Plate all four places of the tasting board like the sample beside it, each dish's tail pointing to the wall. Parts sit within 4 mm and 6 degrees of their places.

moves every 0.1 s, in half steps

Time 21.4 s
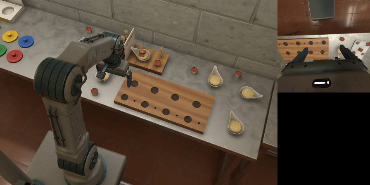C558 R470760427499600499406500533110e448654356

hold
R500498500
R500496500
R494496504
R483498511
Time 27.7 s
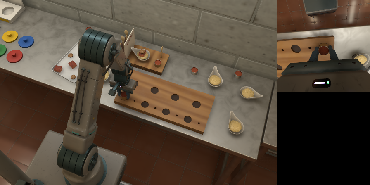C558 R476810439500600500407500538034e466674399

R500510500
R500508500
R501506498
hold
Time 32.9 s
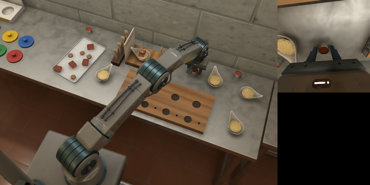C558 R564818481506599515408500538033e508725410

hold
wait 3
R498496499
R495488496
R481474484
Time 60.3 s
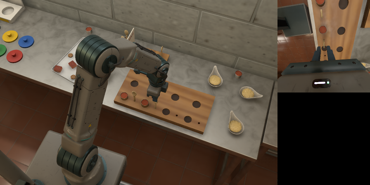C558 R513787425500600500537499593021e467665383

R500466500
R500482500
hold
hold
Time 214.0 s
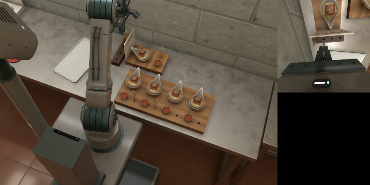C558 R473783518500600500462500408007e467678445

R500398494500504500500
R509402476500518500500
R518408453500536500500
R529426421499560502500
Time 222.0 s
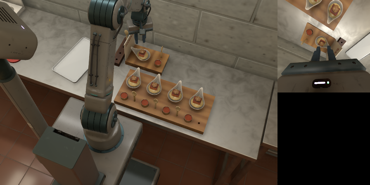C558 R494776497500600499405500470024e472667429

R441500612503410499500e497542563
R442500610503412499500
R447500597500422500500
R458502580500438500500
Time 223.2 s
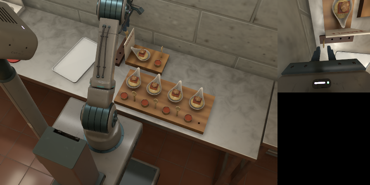C558 R477790529500600500462500407024e473686452

hold
hold
hold
R500508500
R500518500
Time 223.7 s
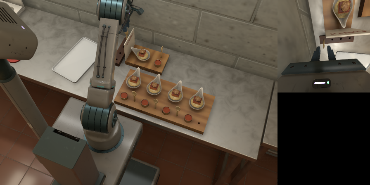C558 R477791529500600500462500408024e473687453

R500536500
R500550500
R500556500
R500552500
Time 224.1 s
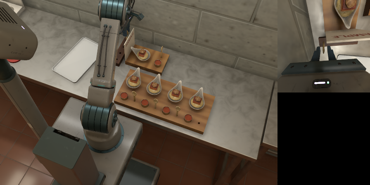C558 R477801529500600500462500408024e474691456

R500538500
R500528500
R500516500
R500508500
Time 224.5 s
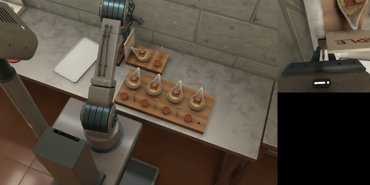C558 R477807529500600500462500408024e474694459

hold
R500500500500500500476
hold
hold
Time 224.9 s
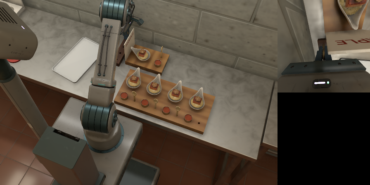C558 R477807529500600500462500408006e474695459

hold
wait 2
R500494500500500500504
R500488500
R501484498
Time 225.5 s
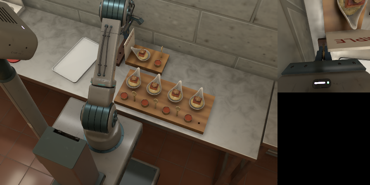C558 R477806529500600500462500408007e474694458

R501478498
R500454500
R500426500
R501408498
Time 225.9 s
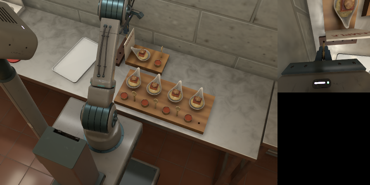C558 R477794529500600500462500408007e474689455

R501402498
R500398500
R501398498498502499500
R505400493498506499500
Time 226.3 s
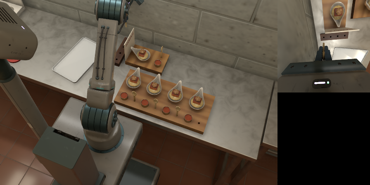C558 R477773528500600500461500408007e473681448

R515408484500512500500
R538428463500530500500
R560450440500550500500
R576472420500564500500
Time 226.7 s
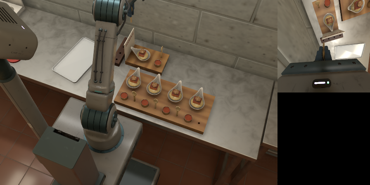C558 R486759519500600500438500422007e473673438

R585488409500572500500
R587498403499578502500
R588500401499578502500
R584498400500578500500
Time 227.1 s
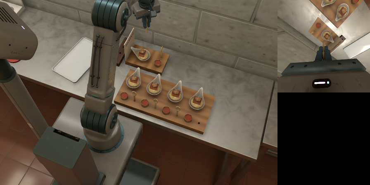C558 R505758498500600500405500468007e475665425

R581498398500578500500
R579500396500578500500
R579502396500578500500
R578510395500578500500
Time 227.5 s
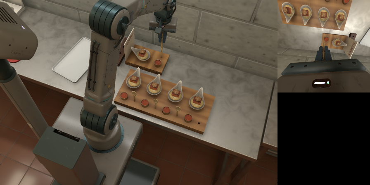C558 R522758476500600501403500526007e475660413

R574520394497578501500
R572536393499578502500e508496486
R570550392500576500500
R566556391500576500500
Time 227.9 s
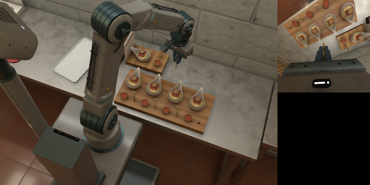C558 R537767453500600500433499575007e477659409

R566558386498578499500
R564558386498578499500
R562558385500578500500
R560556386501576498500
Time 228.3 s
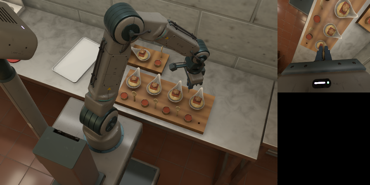C558 R551779429499600500486500599007e486661411

R555556386501574498500
R546556400500566500500
R539556417498554499500
R527552442498538499500
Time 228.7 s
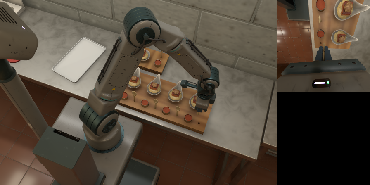C558 R560791409500600500531500595007e499667412

R516544463500524500500
R507534483
R502524494
R500512500
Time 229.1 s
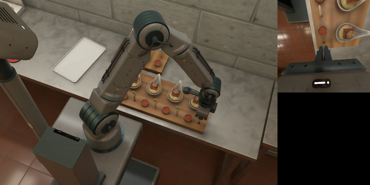C558 R562798405500600500537500593007e506671413

R500506500
hold
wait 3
R499500502500502500500
hold
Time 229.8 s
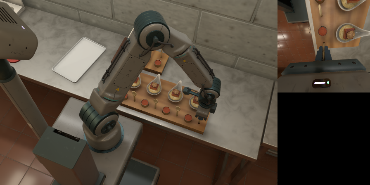C558 R562798406500600500538500593007e506672413

hold
hold
R500502500
R500506500
R500510500
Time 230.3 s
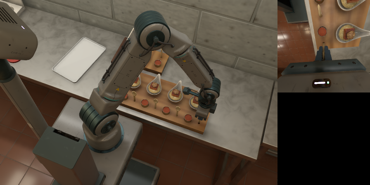C558 R562799406500600500538500592007e506672414

R500510500
R500508500
R500510500
R500512500
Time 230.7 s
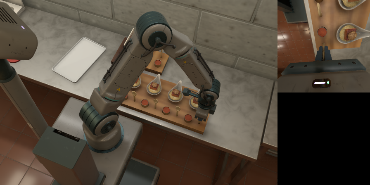C558 R562801406500600500538500592007e508673414

R500516500
R499520502
R499520502
R500514500
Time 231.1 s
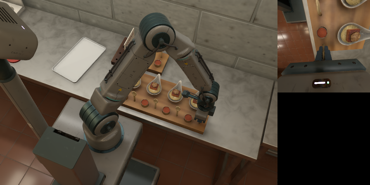C558 R562805406500600500538500592007e510675415

R500510500
hold
hold
hold
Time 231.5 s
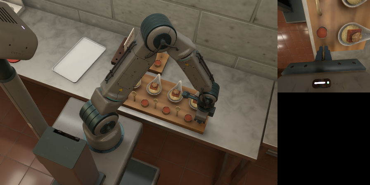C558 R562806406500600500538500592007e511676415

R500500500500500500514
hold
hold
hold
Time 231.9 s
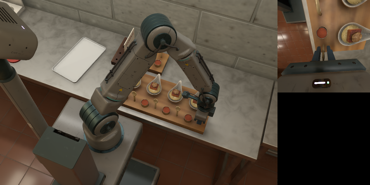C558 R562806406500600500538500592021e511676415

hold
hold
hold
hold
R500492500
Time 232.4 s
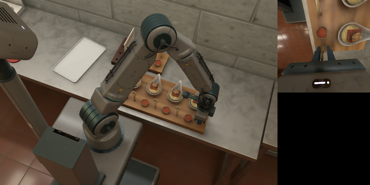C558 R562806406500600500538500592021e511676415

R498482499
R498458499
R500436500
R500420500
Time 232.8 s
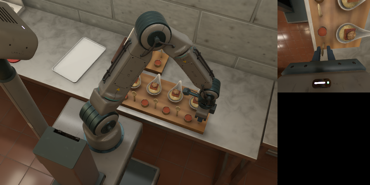C558 R562798406500600500538500592021e506671413

R498416495
R496414477
R496416455500500500539
R494428429
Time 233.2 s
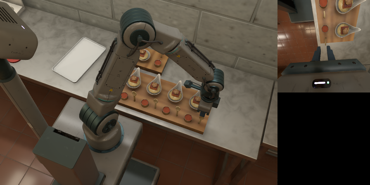C558 R561780401500600500538500593021e494663407

R492446411
R490472410
R492492422
R494502444
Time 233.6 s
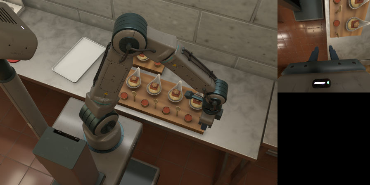C558 R559772383500600501538499592051e491660398

R497504464
R498504482
hold
hold
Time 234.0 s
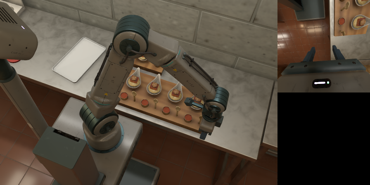C558 R559773378500600500538500593060e492660396

hold
R500498500
R500496504
R505498521
R507506543500500500468
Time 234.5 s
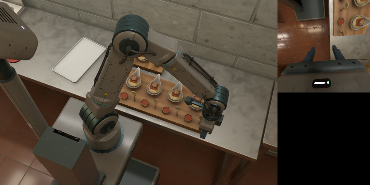C558 R559772380500600500538500593060e492660397

R512526569500500504500
R513544587503500508500
R515554588503500508500
R512552578502500505500
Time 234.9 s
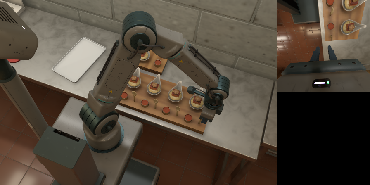C558 R562780396496600501538500593028e498664406

R508542557
R505530536502500501500
R502518516
R500508504
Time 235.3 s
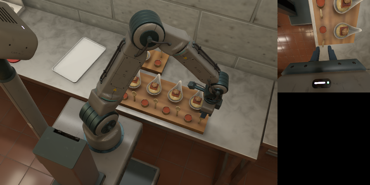C558 R563788405494600502538500592028e503669411

R500502500
hold
R500500500
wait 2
R500508500
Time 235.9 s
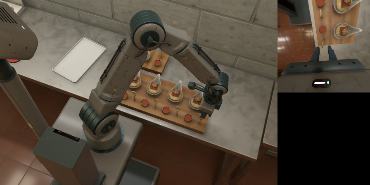C558 R563788405494600502538500592028e503669411

R500518500
R498536499
R497550501
R497556501
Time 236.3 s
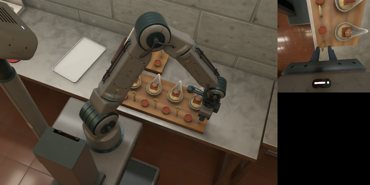C558 R563797405494600502538500592028e507672412

R497554501
R497546501
R497534501
R498520499
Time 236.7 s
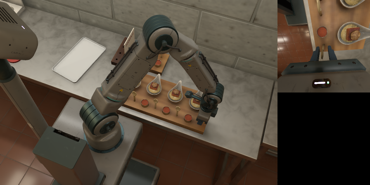C558 R562805405494600502538500592028e513676414

R500508500
R500502500
hold
R500500500500500500479
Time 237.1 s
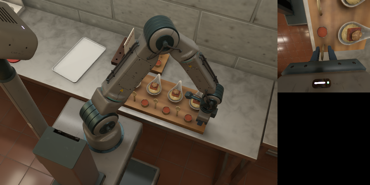C558 R562806405494600502538500592025e514677414

hold
hold
hold
hold
R498500499499500497497
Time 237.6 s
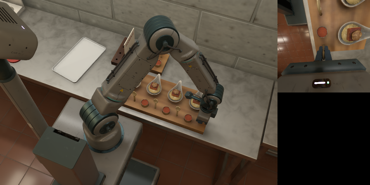C558 R562806405494600502538500592007e514677414

R497500501
R497500501498500495500
R497500501498500495500
R497500501498500495500
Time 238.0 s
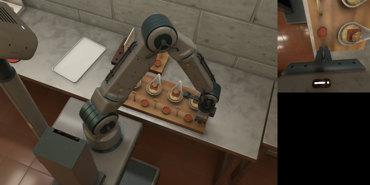C558 R562806405498600501538500592006e512676414

R499500502498500495500
hold
R500500500
hold
hold
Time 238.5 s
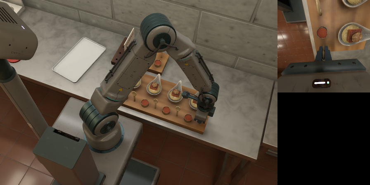C558 R562806405500600500538500592006e511675415

R500500500500500500522
hold
hold
hold
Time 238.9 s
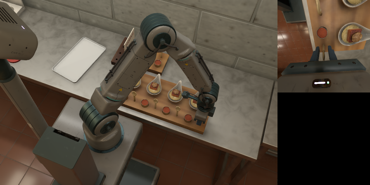C558 R562806405500600500538500592028e511675415

hold
hold
R500494500
R500486500
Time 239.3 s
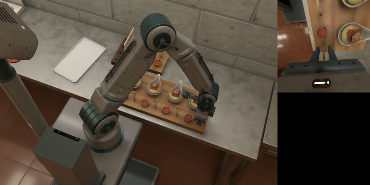C558 R562806405500600500538500592028e511675415

R498468499
R498452499e466478500
R500438500e458472497
R500432500500500500531e457470490
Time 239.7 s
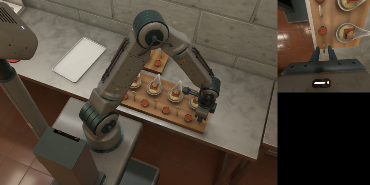C558 R562796405500600500538500592028e504671414

R500430500e456470485
R498432499e457474483
R498434495
R500438485
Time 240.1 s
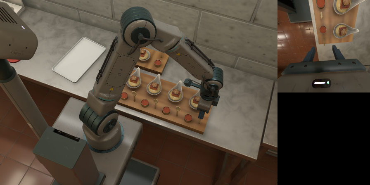C558 R561781405500600500538500593059e495665410

R497448463
R495462442
R491478424
R490488415
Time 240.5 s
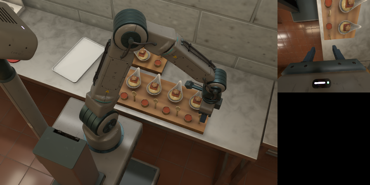C558 R560773394500600500538500593059e491661403

R492496422
R492500437
R496500462
R497500480
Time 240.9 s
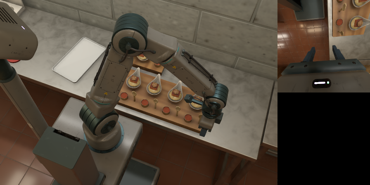C558 R559772380500600500538500593059e491660398

hold
hold
hold
hold
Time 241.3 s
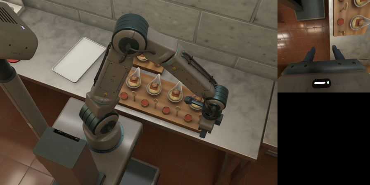C558 R559772380500600500538500592059e491660398

hold
hold
hold
hold
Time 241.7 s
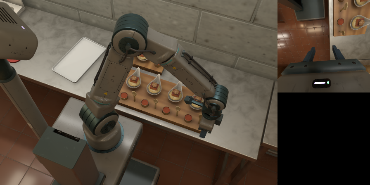C558 R559772380500600500538500592059e491660398

hold
hold
hold
hold
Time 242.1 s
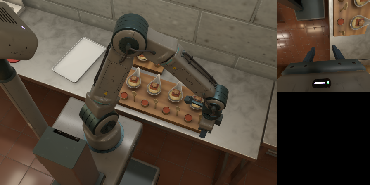C558 R559772380500600500538500592059e491660398

done
